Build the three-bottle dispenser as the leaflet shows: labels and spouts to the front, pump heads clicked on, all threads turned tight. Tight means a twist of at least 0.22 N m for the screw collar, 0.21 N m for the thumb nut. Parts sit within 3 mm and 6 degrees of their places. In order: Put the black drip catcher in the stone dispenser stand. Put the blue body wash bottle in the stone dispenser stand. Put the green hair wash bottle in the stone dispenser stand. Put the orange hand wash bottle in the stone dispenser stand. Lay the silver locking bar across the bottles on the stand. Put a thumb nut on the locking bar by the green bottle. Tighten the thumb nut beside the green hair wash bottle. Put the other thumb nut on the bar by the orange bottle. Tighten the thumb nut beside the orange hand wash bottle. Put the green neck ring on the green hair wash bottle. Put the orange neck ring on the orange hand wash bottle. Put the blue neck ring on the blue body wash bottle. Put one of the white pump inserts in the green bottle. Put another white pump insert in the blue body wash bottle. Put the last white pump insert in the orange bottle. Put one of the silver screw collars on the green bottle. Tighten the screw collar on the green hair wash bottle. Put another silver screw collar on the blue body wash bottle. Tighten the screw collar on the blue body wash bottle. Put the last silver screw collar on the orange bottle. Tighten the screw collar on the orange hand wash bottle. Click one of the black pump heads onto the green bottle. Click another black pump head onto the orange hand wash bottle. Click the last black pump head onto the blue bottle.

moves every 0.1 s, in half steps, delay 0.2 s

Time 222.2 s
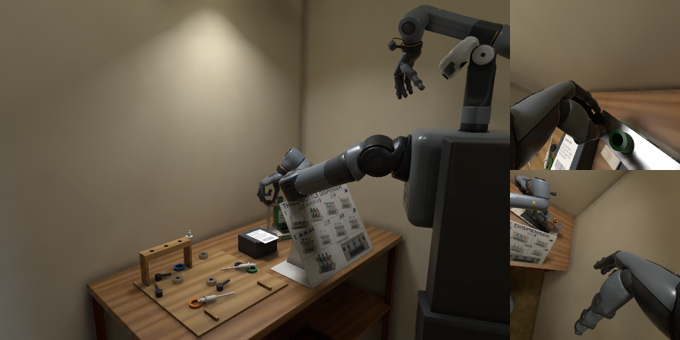C513 R640501563535592482490522597096t517487622i529606623m506607625r482607621e701478508 L521619626500600500600500492022t517473624i525434625m506435624r487459566e538578533

L497500499500588500500i499510497m500506498r500500497
L497502499500594500500t503484496m500507498r500500497e452466429
L498502501499594498500t503482495i499511497r500500497
L500502500499594498500t502481494
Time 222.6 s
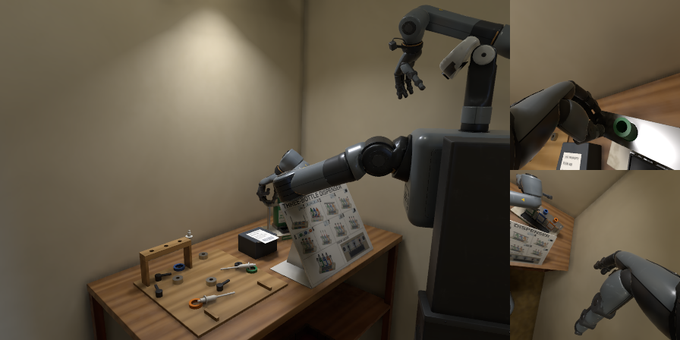C513 R641501563535592482490522597096t517487622i529606623m506607625r482607621e701478508 L521619625500600500588500452021t516472623i525434625m506436624r487459562e531575523

L500502500500592500500r500499498
L500502500500586500500r500499498
L500502500502556499500
L498500501502522499500
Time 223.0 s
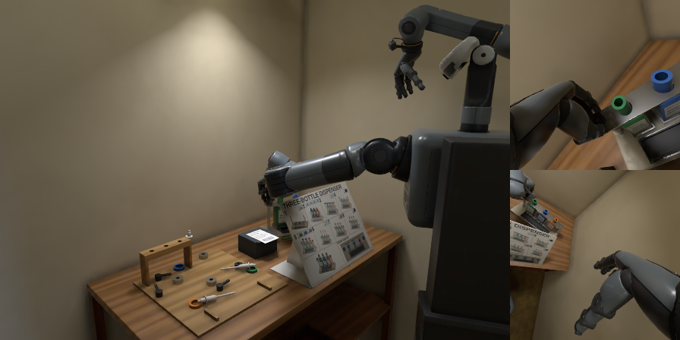C513 R640501563535592482490522597096t517487622i529606623m506607625r482607621e701478508 L521619625499600500535500406020t516472623i525434625m506436624r487459558e524567512

Lt503482495m500507497r500499499
Lt503483495m500506497
Lt502486497i499509498m500505498
L500502500t501494499i500504500m500502500
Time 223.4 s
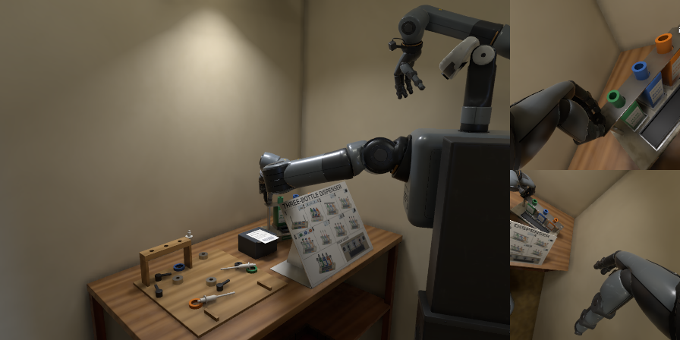C513 R640501563535592482490522597096t517487622i529606623m506607625r482607621e701478508 L521619625499600501510501401020t516472623i525434625m506437624r486458557e523565511

Lt499500500i500499500m500499500r500501501
L500502500497498499500t500501500m500499500
L500502500497496499500i500498500m500498500
L500502500500466500500t500502500i500498500m500498500e506520501
L500502500500426500500t500504500i500495500m500495500
L503498501501404502500i500496500m500496500
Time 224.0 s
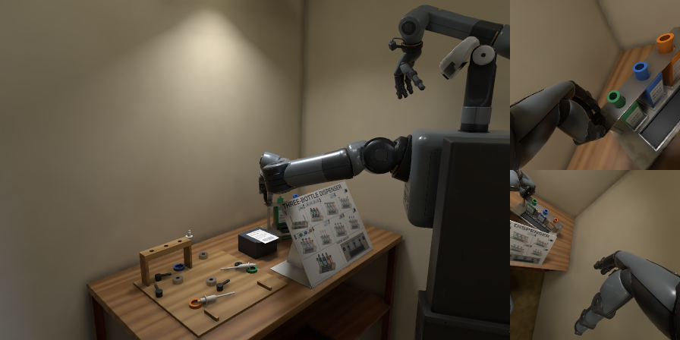C513 R640501563535592482490522597096t517487622i529606623m506607625r482607621e701478508 L521619625500600500512500401024t516475624i525433625m506435624r487458557e523564512

L504496502502396503500t500502500m500496500r500500502
L504496502502394503500r500501505
L502496503501394502500r500501505
L501498502501396502500t501500500r500501506
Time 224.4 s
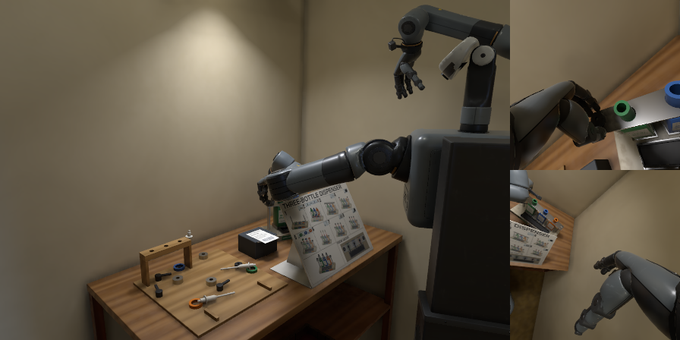C513 R640501563535592482490522597096t517487622i529606623m506607625r482607621e701478508 L521620625500600500570499428032t516478624i526428625m506430624r487458558e528572517

L503498501501400502500i500500499
L504496500499430503500r500500503
L504496500498472501500r500500502
hold
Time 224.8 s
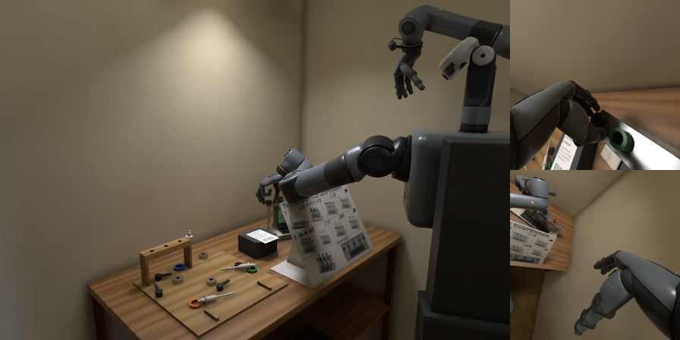C513 R640501563535592482490522597096t517487622i529606623m506607625r482607621e701478508 L521620626500600501600500498033t517478624i526428625m506429624r487460565e540579534

hold
hold
hold
L498500501500538500500e467488467
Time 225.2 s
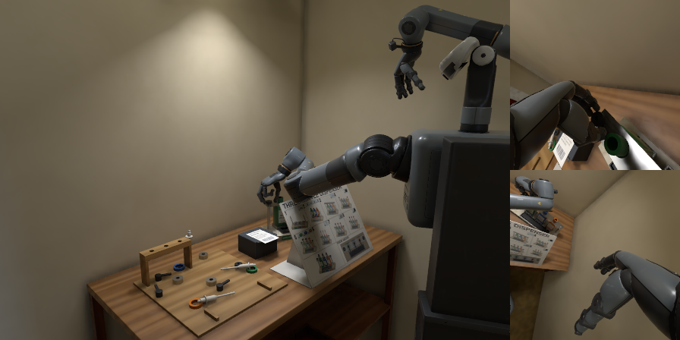C513 R640501563535592482490522597096t517487622i529606623m506607625r482607621e701478508 L521619626500600500599500510033t517478624i526428624m506429624r487460567e543580538

L498500501500572500500
L498498497500552500500
hold
L501500502500504500500
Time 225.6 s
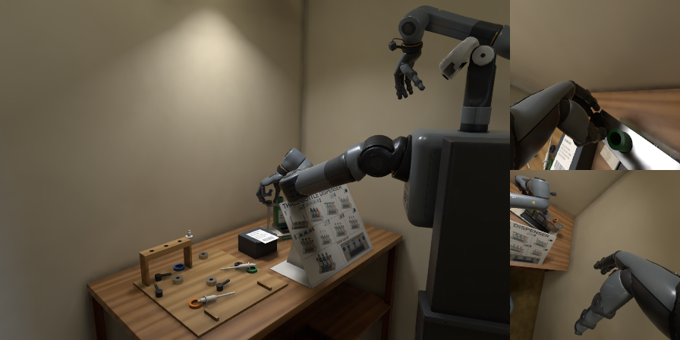C513 R641501564535592482490523597096t517487622i529606623m506607625r482607621e701478508 L521620626500600500599500484033t517478624i526428624m506429624r487460567e537578531

hold
hold
Lt500497500i500501500m500502500
Lt500495500i500504500m500505500
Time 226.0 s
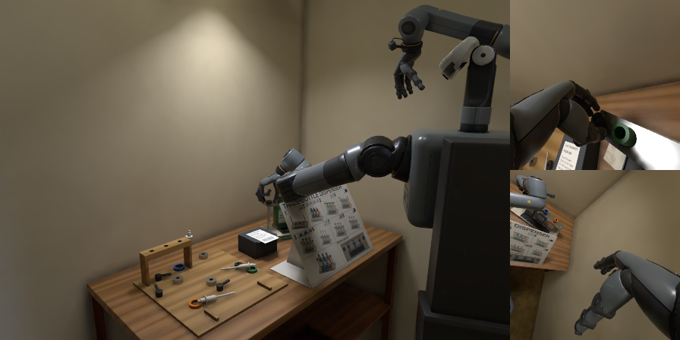C513 R640501563535592482490522597096t517487622i529606623m506607625r482607621e701478508 L521620626500600500597500475033t517478624i526428624m506429624r487460567e535577529

L501498497t500495500
Lt500495500i500503500m500505500
Lt500496500i500503500m500500501
Lt500501500i500503501m500499500
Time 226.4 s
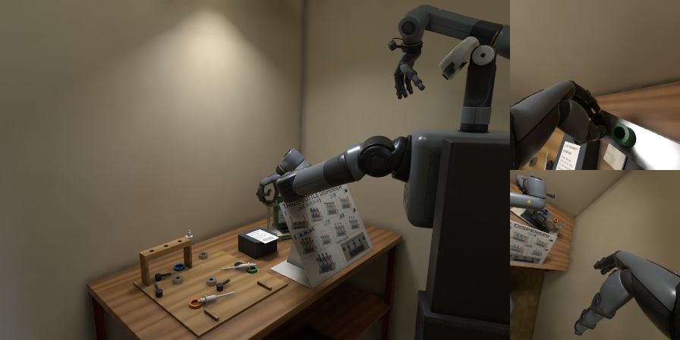C513 R640501563535592482490522597096t517487622i529606623m506607625r482607621e701478508 L521619626500600500597500475026t517474624i526431624m506433624r487460567e536577529

Li500504501
Lt500493498i500501499m500505498r500500499
Lt501486497i500504498m500508498r500500497
Lt501490498i500502499m500505499
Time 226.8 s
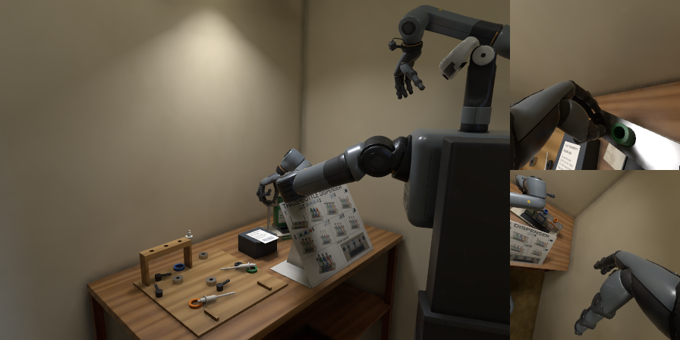C513 R640501563535592482490522597096t517487622i529606623m506607625r482607621e701478508 L521619626500600500597500475025t517474624i525433625m506432625r487460567e535577529

L500500500500506500500t501490498i500504499m500505499r500500497
L497500499500546500500t501489497i500505499m500507498r500500497
L497502499500586500500t501487497r500500497
L497502499499604498500t501486496m500507497r500500497
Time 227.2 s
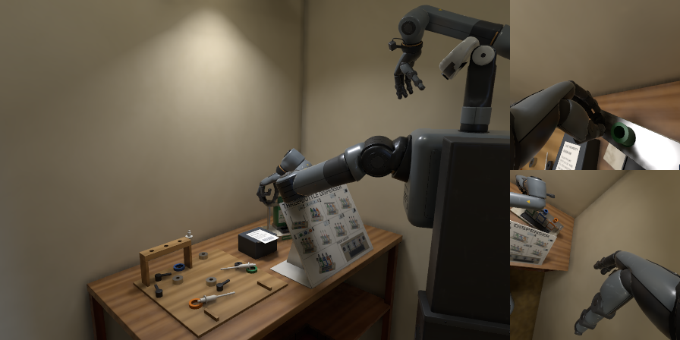C513 R641501563535592482490522597096t517487622i529606623m506607625r482607621e701478508 L521619626500600500596500474022t517472624i525433624m506433625r487460564e535577529

L497502499499608498500t501484495i500505498m500508497r500500497e460458438
L497502499499604498500t501482495i500507498
L498502501500594500500m500508497r500499498
L498502501502562499500m500509497
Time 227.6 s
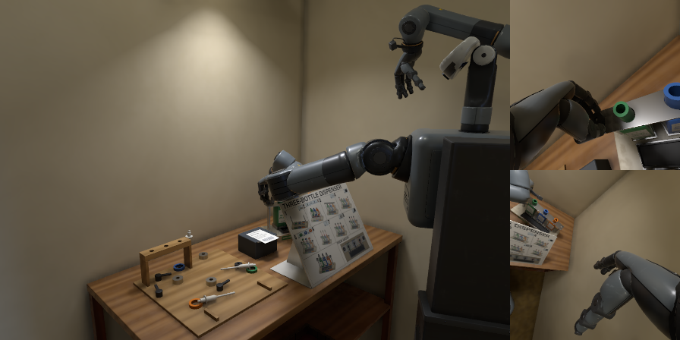C513 R640501562535592482490522597096t517487622i529606623m506607625r482607621e701478508 L522619625500600499554500416021t518472623i525434624m506434624r487460560e526570515

L498500501502526499500r500499499
hold
Lr500499499
Lt500484496i500505499m500507498
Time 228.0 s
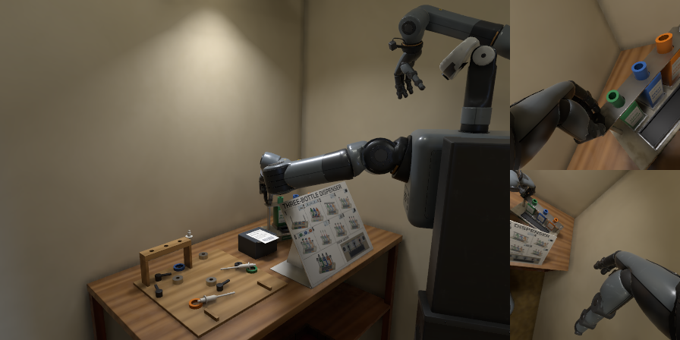C513 R640501563535592482490522597096t517487622i529606623m506607625r482607621e701478508 L522619625499600500510500401021t518471624i525434624m506434624r487459558e523565511

L498502501t500493498i500502499m500503499
Lt500501500i500499500m500499500r500501501
L498502501500498500500t500501500i500499500
L498502501500496500500t500501500i500498500m500498500
L498502501500468500500t500502500i500498500m500498500
L500500500500434500500t500503500i500496500m500496500
L501498502502414499500t500503500
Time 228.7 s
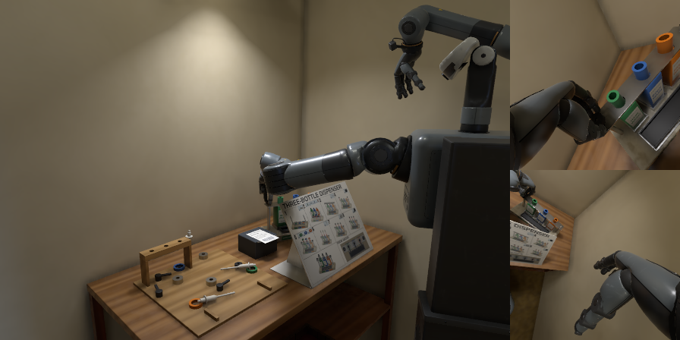C513 R641501563535592482490522597096t517487622i529606623m506607625r482607621e701478508 L521619625499600500511500401025t518474624i525433624m506433625r487459558e523565511

L501500502503410501500t500503500r500500501
L504498502501408502500t499502500i500500501r500501504
L503498501500408500500t499501500r500501506e537524564
L501498502500408500500r500501506
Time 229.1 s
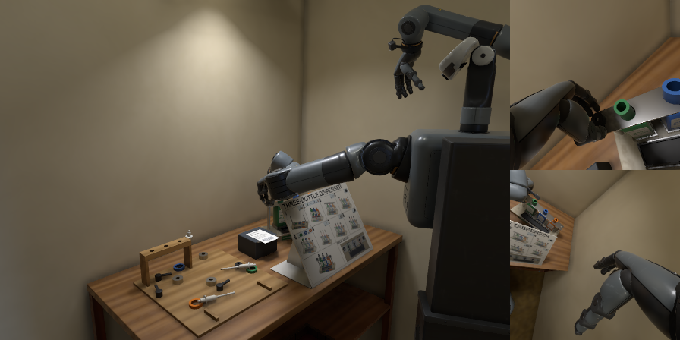C513 R640501563535592482490522597096t517487622i529606623m506607625r482607621e701478508 L521620625500600500564500424032t518477624i526429624m506429625r487459558e527572516

L502498499499410503500r500500504
L504498500499438503500r500500503
L503498501498476501500i500499500
hold
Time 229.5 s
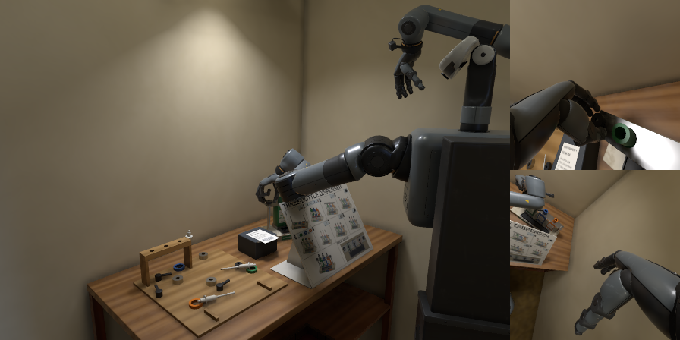C513 R640501563535592482490522597096t517487622i529606623m506607625r482607621e701478508 L521620626500600501598500482032t517478624i526429625m506429625r487460565e536577530

hold
L501500497500500500500
hold
Lt500495500i499506500m500504500
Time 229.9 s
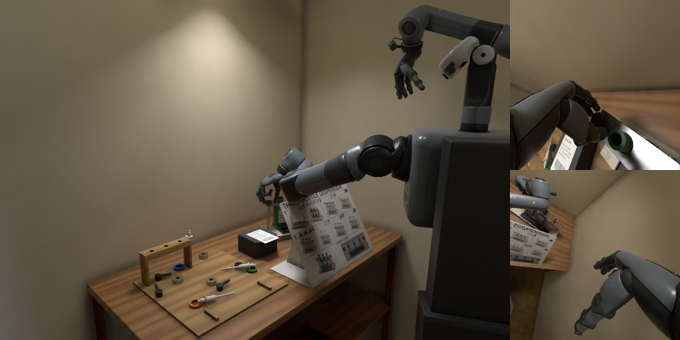C513 R640501563535592482490522597096t517487622i529606623m506607625r482607621e701478508 L521619626500600500600500493033t517478624i526428625m506429625r487460567e539578533

Lt500494500i499507500m500505500
Li499507500m500505500
Lt500495500i500502499m500505500
Lt500499500i500504499m500501500
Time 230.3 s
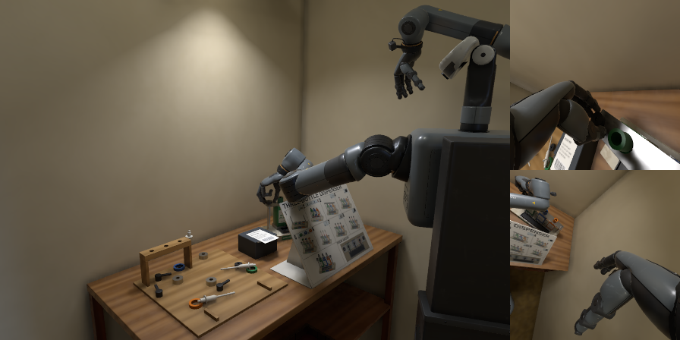C513 R640501563535592482490522597096t517487622i529606623m506607625r482607621e701478508 L521620626500600500600500493026t517474624i525432625m506432625r487460567e539578533

Lt500493498i499507498m500502499r500500499
Lt501487496i499510498m500505498r500500497
Lt501484495i499511497m500507497
L500498500500514500500r500500497
L498500501500550500500t502484496i499511497m500507498r500500497
L497500499500580500500t502487497i499510498m500505498r500500497e448474434
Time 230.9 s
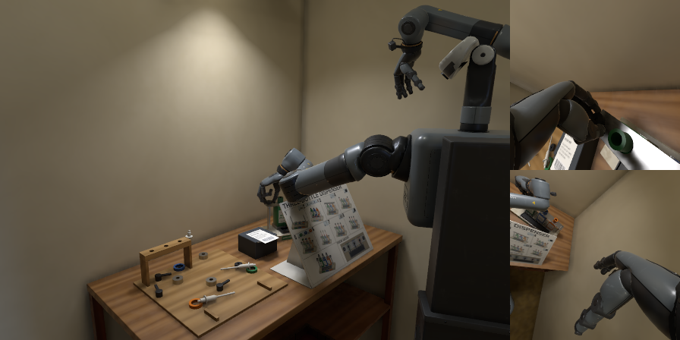C513 R640501563535592482490522597096t517487622i529606623m506607625r482607621e701478508 L521620626500600500600500493022t517472623i525434625m506435624r487460564e539578533

L497500499500592500500t502485496m500506498r500500497
L498500501499594498500t502483495i499511497r500500497
L498502501499594498500t502481494i499512496m500507497
L500502500500592500500r500499498
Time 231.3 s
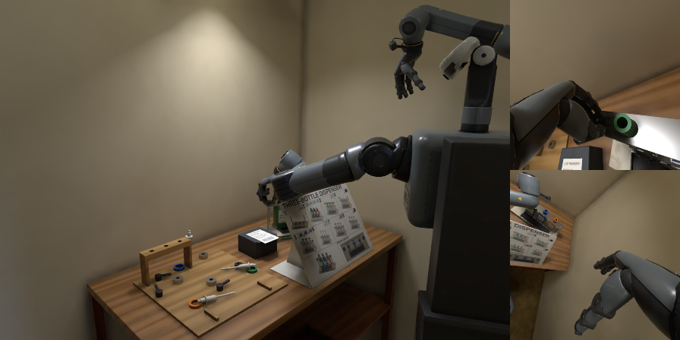C513 R641501563535592482490522597096t517487622i529606623m506607625r482607621e701478508 L521620625499600500583500444021t517473624i525435625m506436624r487460560e530573521

L500502500500592500500m500506498
L500500500500574500500r500499499
L500500500502540499500
Lr500499499
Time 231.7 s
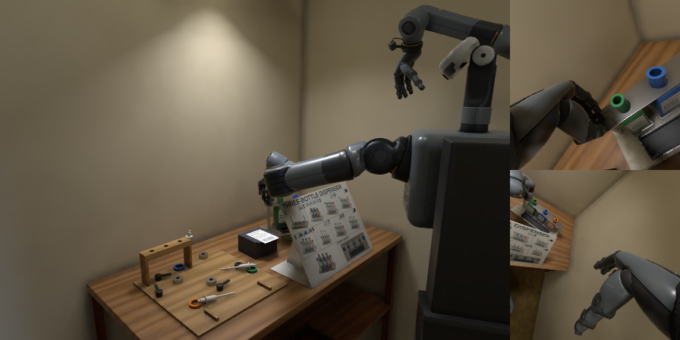C513 R640501563535592482490522597096t517487622i529606623m506607625r482607621e701478508 L521620625499600500527500404021t517473623i525435625m506436624r487459558e524566512

Lt502483495i499511497m500505498
Lt502481495m500506498r500499499
Lt501488497i499507498m500504498
Lt500498500i500501500m500501500r500500501
Lt500501500i500499500m500499500r500501501
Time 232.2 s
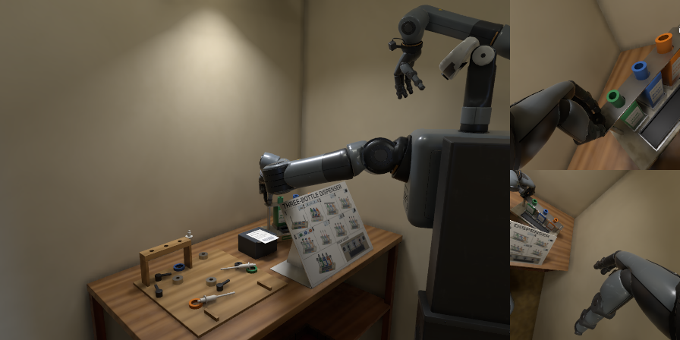C513 R640501563535592482490522597096t517487622i529606623m506607625r482607621e701478508 L521619625500600501510501401022t517474624i525435625m506436624r486458557e523565511

L500500500498498501500t500501500i500498500m500498500
L500502500498482501500t500501500i500498500m500498500
L500502500500446500500t500502500i500498500m500497500e509526503
L501500502502414499500t500504500i500495500m500495500r500501502
L501498502501398502500t500503500i500496500r500501505
L501496502501396502500t500501500r500501506
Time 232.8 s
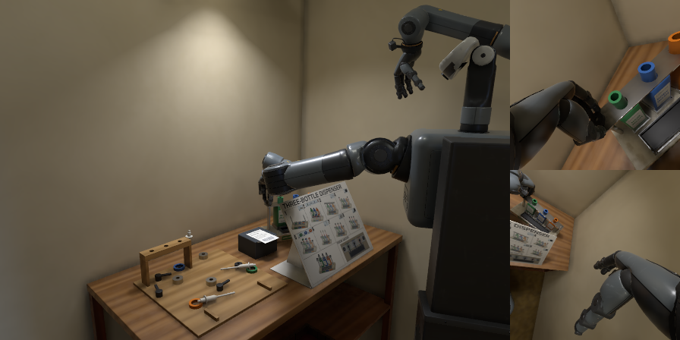C513 R640501563535592482490522597096t517487622i529606623m506607625r482607621e701478508 L521620625500600500529500404027t517476624i525432625m506433624r487458557e524567512

L501496502501396502500r500500506
L503498501501396502500i500500499r500500504
L503498501499396503500r500500503e562520589
L503498501498414501500
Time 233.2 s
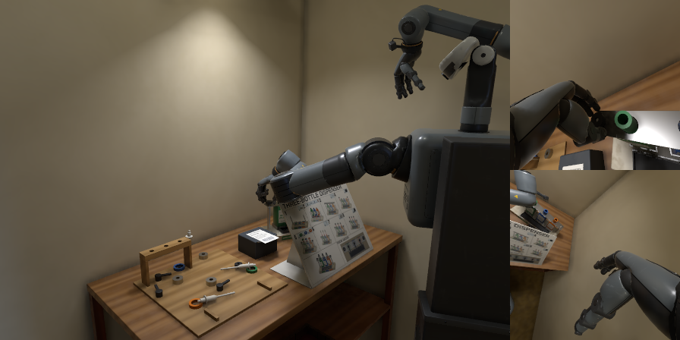C513 R640501563535592482490522597096t517487622i529606623m506607625r482607621e701478508 L521620625501600500588500452033t517478624i526428625m506429624r487460564e531576523

L503496501498454501500
hold
hold
hold
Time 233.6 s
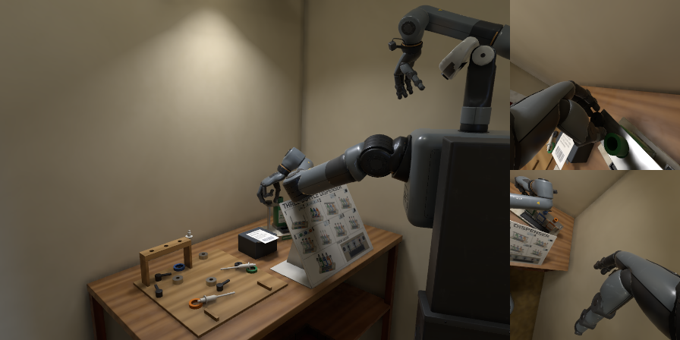C513 R641501563535592482490522597096t517487622i529606623m506607625r482607621e701478508 L521620626500600500600500510033t517478624i526428624m506429624r487460567e542579538

hold
L500500500500538500500
L500502500500570500500
L499500498500552500500
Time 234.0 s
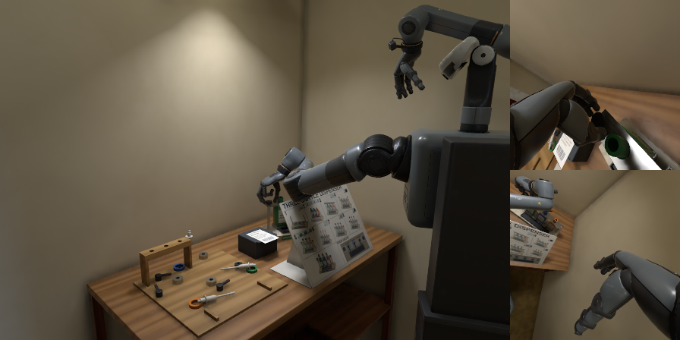C513 R640501563535592482490522597096t517487622i529606623m506607625r482607621e701478508 L521619626500600500599500510033t517478624i526428624m506429624r487460567e543579538

L499498498500520500500
hold
hold
L503500501
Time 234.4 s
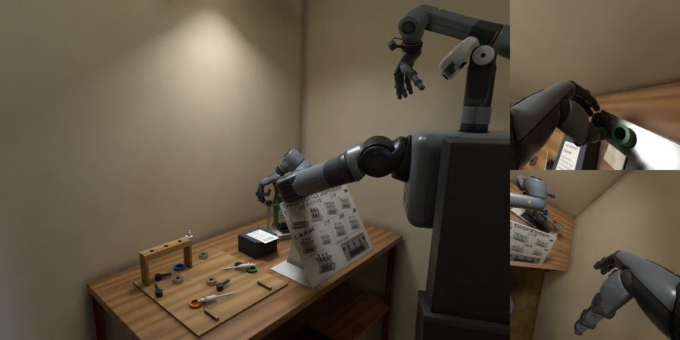C513 R640501562535592483490522597096t517487622i529606623m506607625r482607621e701478508 L521619625499600500597500476033t517478624i526428624m506429624r487460567e536578529

hold
Lt500494500i500504500m500504500
hold
Lt500495500i500504500m500504500
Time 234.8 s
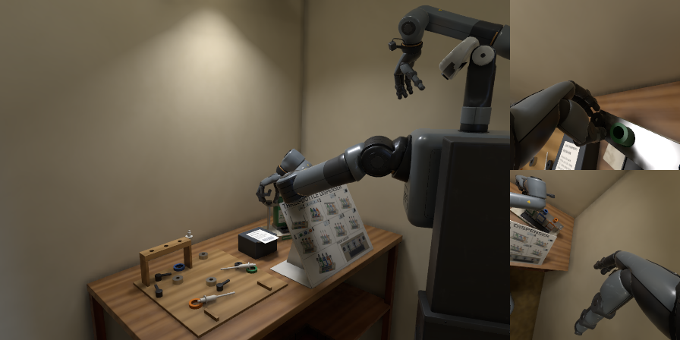C513 R641501563535592482490522597096t517487622i529606623m506607625r482607621e701478508 L521620626499600500597501475033t517478624i526428624m506429624r487460567e536578529

Lt500496500i500504500m500504500
Lt500500499i500499500m500499500
Lt501493498i500502499m500502499r500500499
Lt502486496i500505499m500506498r500500497
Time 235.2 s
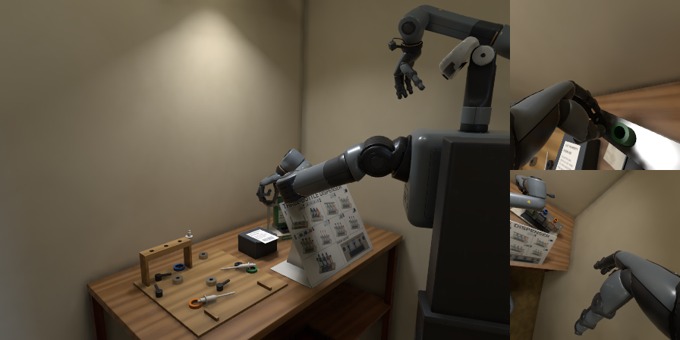C513 R640501563535592482490522597096t517487622i529606623m506607625r482607621e701478508 L521620626499600500597501476024t517473624i525432625m506433625r487460567e536578529

Lt502482495i499508498m500509497
L498500501500524500500m500508497r500500497
L497500502500568500500i499508498m500508497r500500497e460476445
L497500499499598498500r500500497
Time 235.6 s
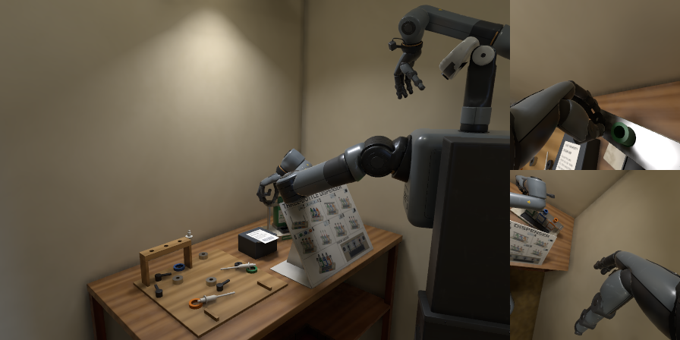C513 R641501563535592482490522597096t517487622i529606623m506607625r482607621e701478508 L521620625499600500596500473021t517471623i525433624m506434624r487460564e536578529

L497502499499608498500t502483495r500500497
L498502501499608498500r500500497
L498502501500600500500
L498502501502580499500r500499498e484464482
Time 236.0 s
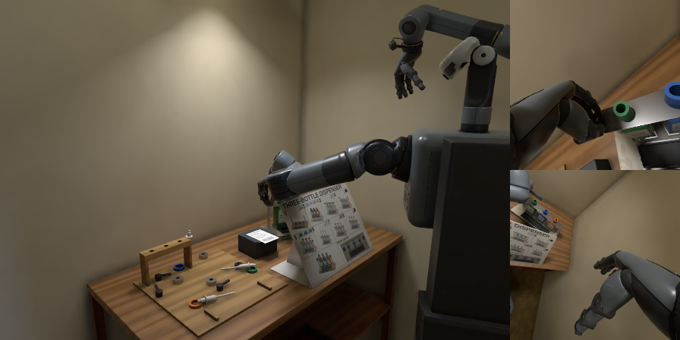C513 R640501562535592482490522597096t517487622i529606623m506607625r482607621e701478508 L521620625500600499554499416021t517471623i525433624m506435624r487460560e527572516

L498500501502544499500
hold
Lr500499499
hold
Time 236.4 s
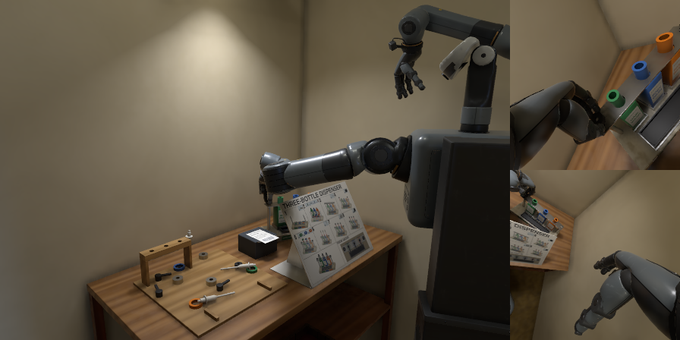C513 R640501563535592482490522597096t517487622i529606623m506607625r482607621e701478508 L521619625499600500510500401021t517471623i525433624m506435624r487459558e523565511

Lt501490497i500504499m500504499
Lt500498500i500501500m500501500r500501501
Lt500501500i500499500m500499500
Lt500501500i500498500m500498500
L500502500500484500500t500501500i500498500m500498500
L500502500500446500500t500502500i500497500m500497500
L501500502500416500500
